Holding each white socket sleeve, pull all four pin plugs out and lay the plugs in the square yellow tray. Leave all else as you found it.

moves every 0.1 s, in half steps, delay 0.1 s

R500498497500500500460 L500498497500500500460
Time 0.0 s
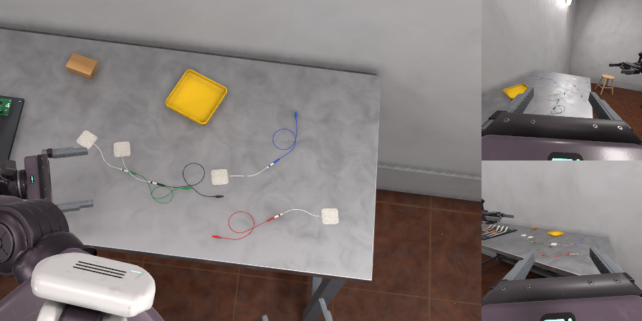C567 R538871330474507596596489526110e552801218 L431866400598507516516502401110e364786351

R492494504498502503460 L507492500501502506460
R481488516493504510460 L521484505501506516460
R471482526488504516500 L529480508501508523460
R467476533486504519500 L531478508500508524460
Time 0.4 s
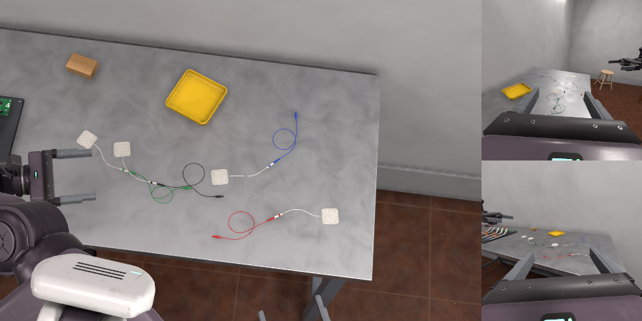C567 R536870332476509597597493525110e552801217 L433864401598512515514504401089e363781355

R465476534483506520460 L534478505501510526460e527420599
R465476531483506520460 L533478502502510524460
R466476530486506519460 L531476505501508523460
R465476531486506519461 L531474508501508523473
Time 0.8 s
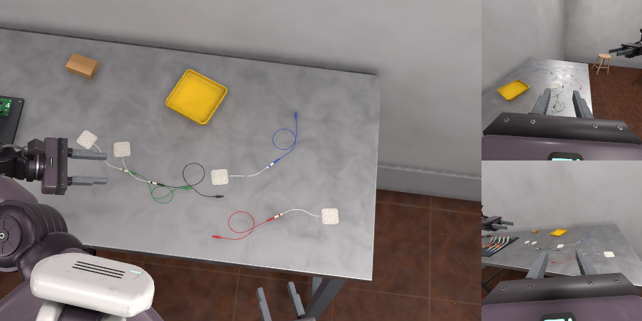C567 R527864341478517596597513520047e553800218 L441860403594533507505506400036e370763377

R459472537481506523500 L537472507501510526500e616424592
R452468542478508526500 L541468508500512530500e612412567
R449468542478508526500 L542464511501512533500e599402540
R449468542480508528500 L538466513503512534500e580402516
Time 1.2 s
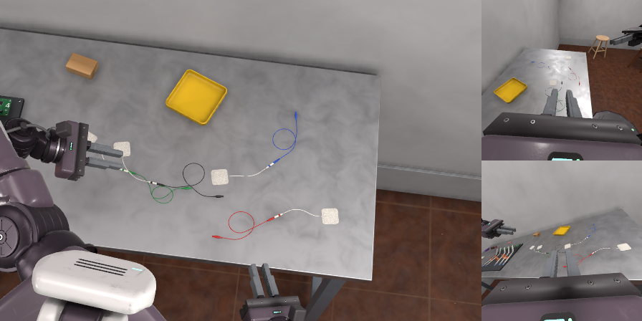C567 R520859349479526594594530513015e553802221 L448855405587549501497507400016e395746398

R451464544480510528500 L537466510503514534500e572404500
R447466543477508528500 L537466510501512533500e577408492
R448466544477508528500 L537466510501512533500e570414482
R450468545478508526500 L540466509500512534500e551420470
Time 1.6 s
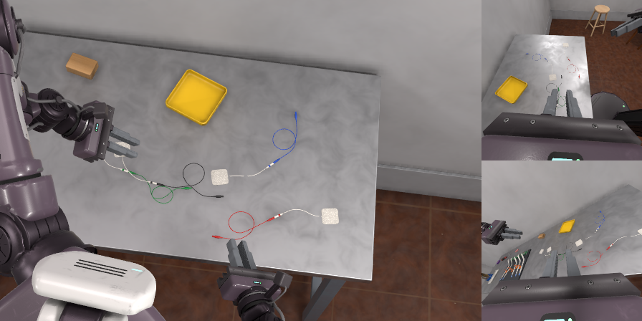C567 R508852359478536591586551500015e552806228 L457847408571570495487506401016e413724399

R448466544478508526500 L540464509501512536500e536428464
R448466544480508528500 L536464509501512533500e530440465
R447466543480508528500 L530468507500510527500e524458473
R447466543477508528500 L523476506501508523500e516474482
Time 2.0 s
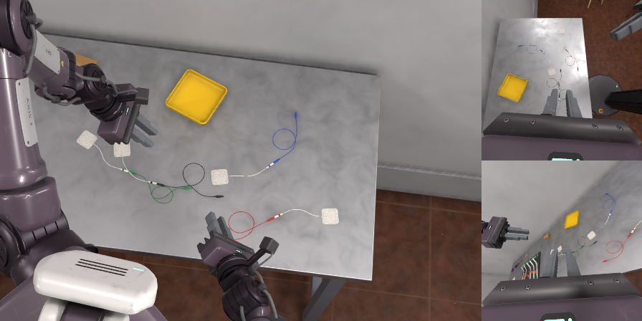C567 R496844371475546585571569484015e549812241 L466839411548587490476502403016e421708392

R448464544477508528500 L512486504
R448466544477508528500 L504494501500502503500
R447466543478508526500 L500498497
R447464543478508526500
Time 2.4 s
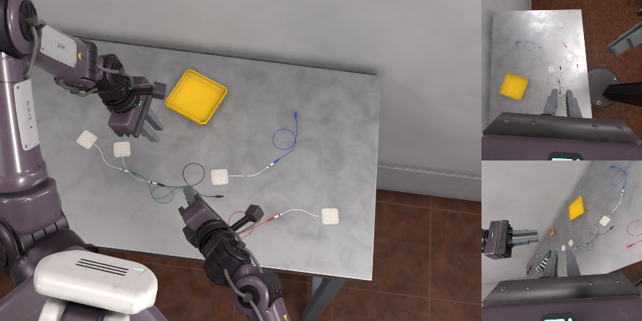C567 R484837382469554578553578467015e542815257 L468837412541590488473500404016e423705389

R448464541479508529500
R449466540480508528500
R459472532482508521500
R472478522487504515500
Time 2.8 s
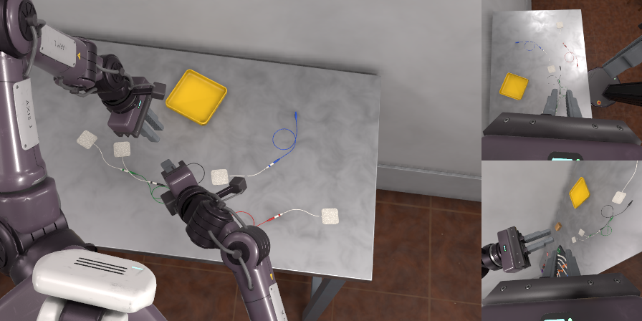C567 R473830392462559571535581452015e532816274 L468837412541590488473500404016e423704389

R486488509494502508500
hold
hold
hold
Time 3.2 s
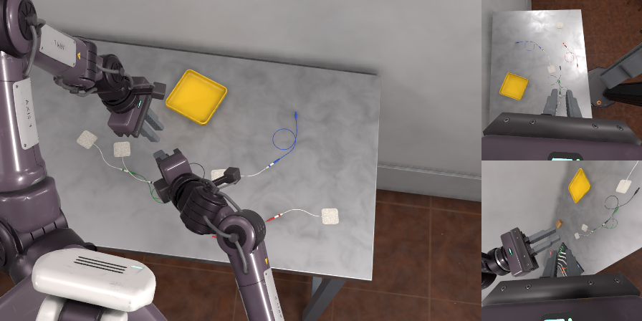C567 R471828394460560569529580448015e528815280 L468837412541590488473500404016e423704389

hold
hold
R498498496 L498498496
R499498494
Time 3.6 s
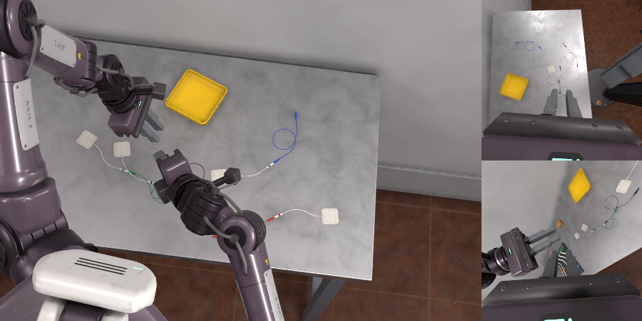C567 R471828394460560569529580448015e528815280 L468837412541590488473500404016e423704389

hold
hold
hold
hold
R500504497e493506503 L500502497
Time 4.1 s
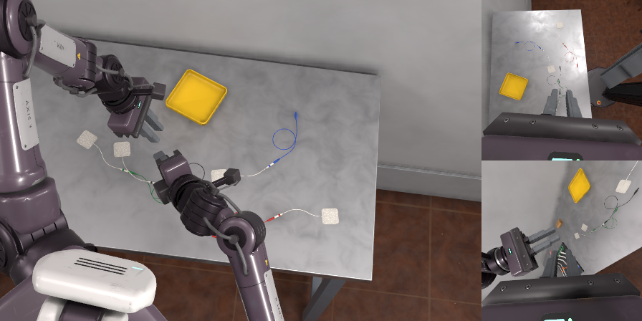C567 R470828394460560570529580448015e528815279 L468837412541590488473500404016e423704389

R500512497e493514503 L500510497e502516501
R500520497e498522503 L498520496e502526501
R500528497e499530504 L500530497e502534501
R500536497e500538503 L500538497e500542503
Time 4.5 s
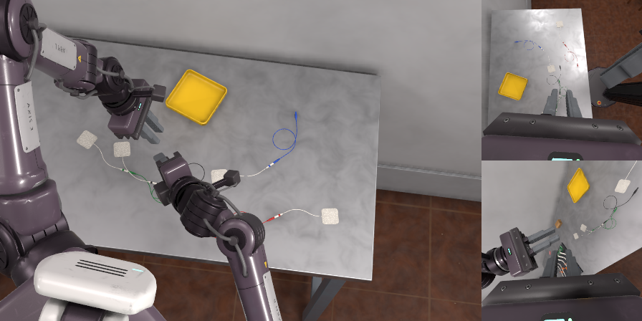C567 R470831394460560570530580448015e527819279 L468840412541590488473500404016e423707389

R501544496e502540501 L500544497e501548506
R501552496e501540498 L500550497e500552510
R500546497e500540500 L501544496e501548508
R500538497e500538503 L501538496e500542503
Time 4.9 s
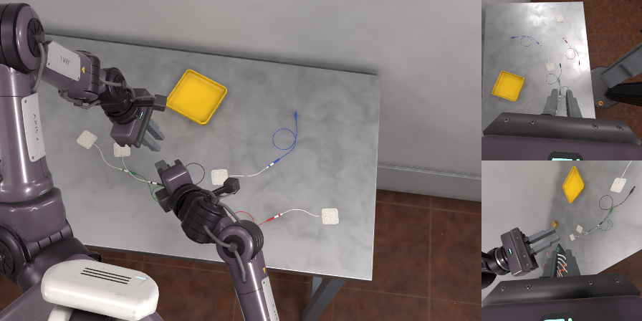C567 R471841394460560570529580448015e527828279 L468850412541590488473500404016e423717390

R500536497e499538504 L498536496e502542501
R501538496e500540503 L498538496e500544503
R501536496e499540504 L500536497e500542500
R500538497e499540504 L501538498e502544501
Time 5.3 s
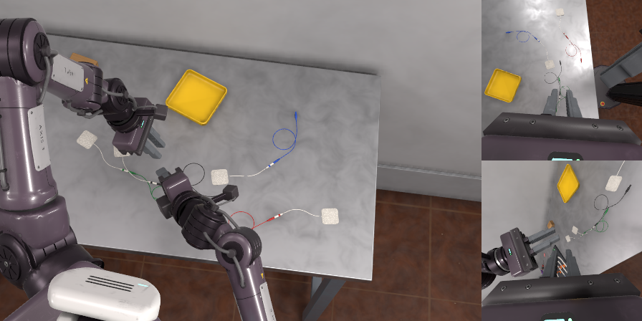C567 R470850394460560570529580448015e527836279 L468859412541590488473500404016e423726390

R500540497e499540504 L500540497e500546503
R500542497e499540502 L500542497e500546503
R500540497e500540503 L500538497e500544503
R500540497e500540503 L501538496e500544503
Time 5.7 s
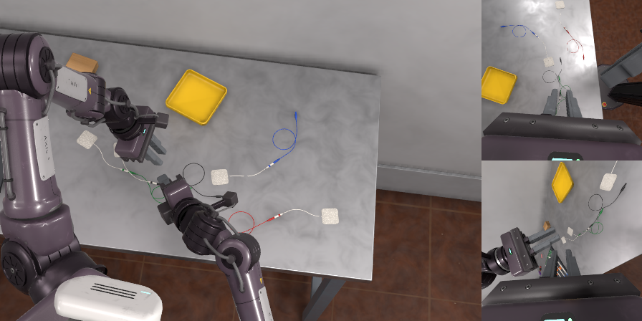C567 R470859394460560570529580448015e527846279 L468868412541590488473500404016e423735390

R500538497e500540503 L501538496e502542501
R501540496e499540502 L500540497e500544503
R500540497e499540502 L500540497e500544503
R500540497e500540503 L500540497e500544503
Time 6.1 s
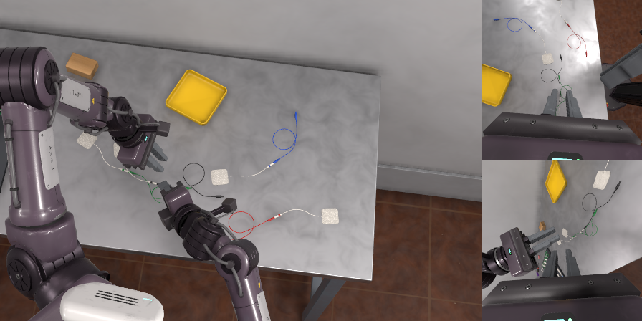C567 R470867394460560570529580448015e527855279 L468876412541590488473500404016e423744390

R500538497e499540504 L500538497e502544501
R501536498e499540504 L500536497e502542501
R500538497e499540504 L500538497e502542501
R500540497e500540503 L500540497e500546503
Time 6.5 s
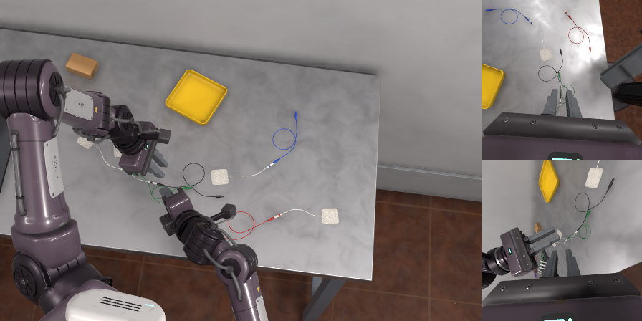C567 R470876394460560570529580448015e527864279 L468885412541590488473500404016e424753390

R500540497e499540502 L500540497e500544503
R500540497e499540502 L500538497e500544503
R500538497e500540503 L500536497e502542501
R501532496e499538504 L500530497e500538497
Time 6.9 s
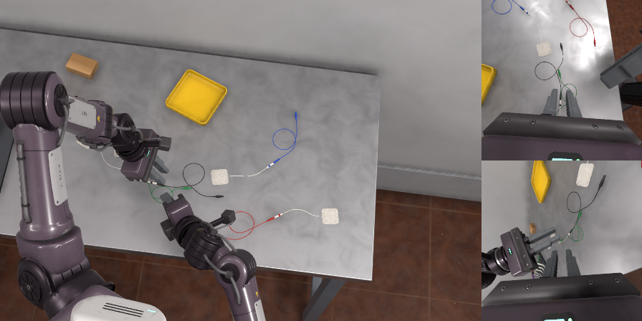C567 R470886394460560570529580448015e527873279 L468896412541590488473500404016e423763390

R501522496e498534506 L500522497e499530494
R500512497e498520506 L500514497e501520498
Le500510503
hold
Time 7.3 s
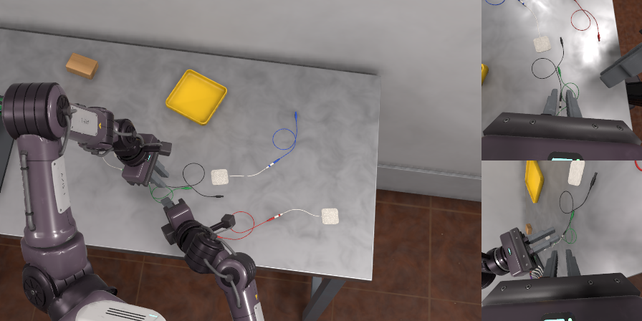C567 R470892394460560569529580448015e527880279 L468901411541590488473500404016e423769388

hold
hold
L500512497
L498524499502498501500e487524518
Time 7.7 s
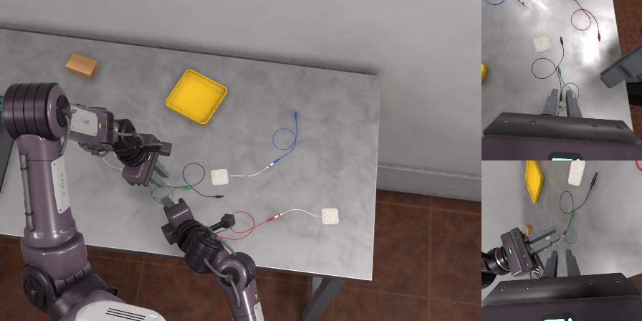C567 R470892394460560570529580448015e527880279 L468901412541590488473500404016e423769389

L497530498e475532521
L497528498e473534520
R500500497 L497524498e478530516
L500516497e483524513
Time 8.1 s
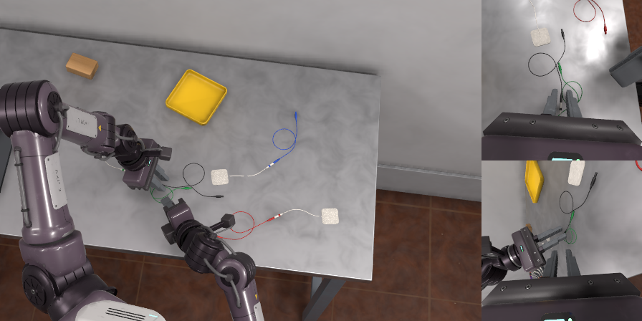C567 R470892394460560569529580448015e527880279 L468908412541591489474500404016e419774392

L501508496
hold
hold
hold
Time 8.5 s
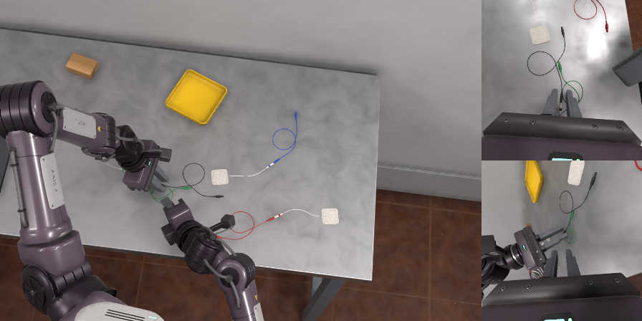C567 R470892394460560570529580448015e527880279 L468909412541591489474501404016e417776394

L501502496e493508503
L501498496500498500484e487506501
Le492506501
L502498497500500500500
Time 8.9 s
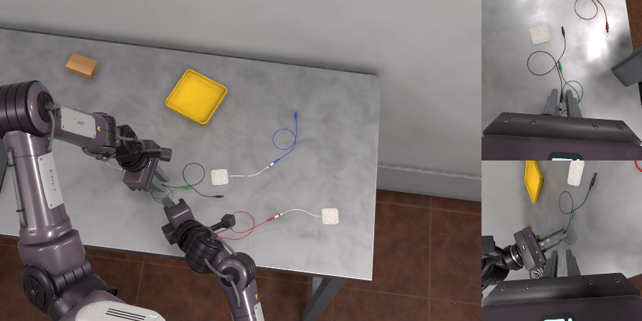C567 R471892394460560569529580448015e527880279 L468909412541591489474500403016e415777393

hold
hold
L500498497
hold
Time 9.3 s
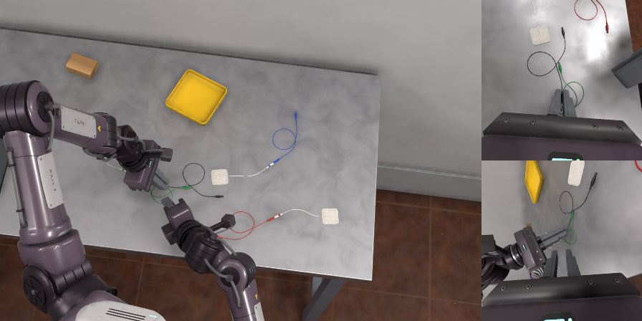C567 R471892394460560570529580448015e527880279 L468909412541591489474500403004e415777393

hold
hold
L499484502498500499500e482500497
L498472506496498499500e464502491
L498478506487490498500e468510497
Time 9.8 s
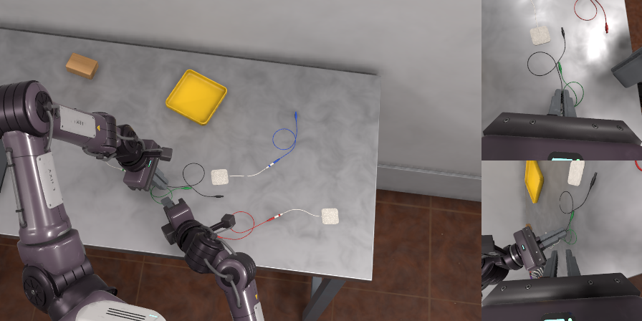C567 R471892394460560570529580448015e527880279 L468908412541591489474500403004e413776393

L498490503476484495500
L499494504472482494500
L500494503472482494500
L502494501474482496500
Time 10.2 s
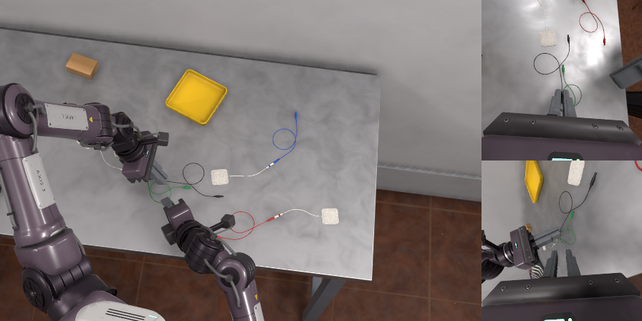C567 R470892394460560570529580448015e527880279 L467905414545587479484485402004e406780393

L502494501474480496500
L500492503472480494500
L500492503472482494500
L500494503472482494500
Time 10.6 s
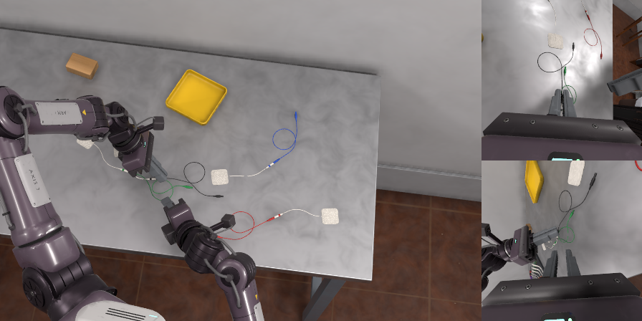C567 R471892394460560570529580448015e527880279 L468903415552580469497465406004e401786394

R498496499 L500494503472482494500
R494484505 L500494503474480496500
R488472516 L500492503474480496500
R477476535 L499490504472482494500
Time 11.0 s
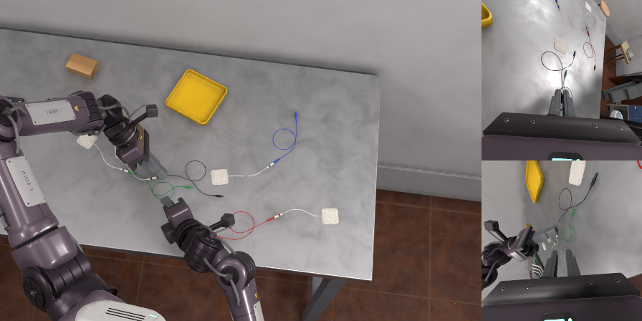C567 R470891395460560570529580448015e527880280 L468903416560570460509445417004e395794395

R468492551e487468555 L499492504473482493500
R468522551e498468548 L500494503476484495500
R473548540e504472535 L502494501482488497500
R484550525e507478525 L501494498491492499500
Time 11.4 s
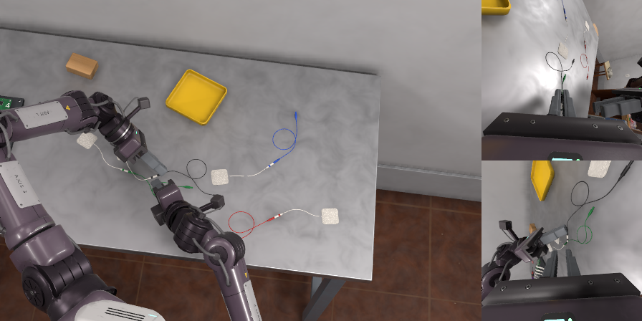C567 R465889404460560569530580448015e525874290 L468902417567560456516431430004e390803394

R492536514e501486516
R498518503 L499496494500500500500
R498504499
R500500497
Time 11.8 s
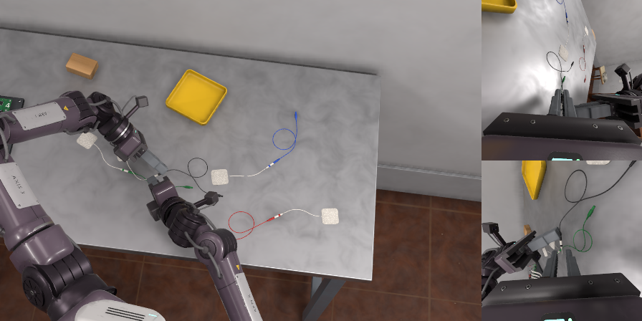C567 R461899409460560569529580448015e525871294 L468901418570556456518426435004e389805394

hold
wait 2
L499496494
L499494494
hold
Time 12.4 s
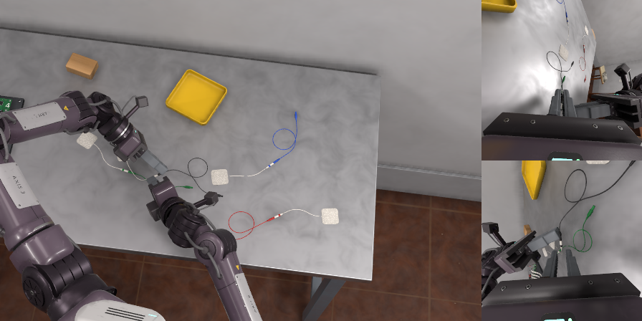C567 R461899409460560570529580448015e525871293 L468901418570556456518426435004e389805394

R501496496
hold
R500498497
Re506490509
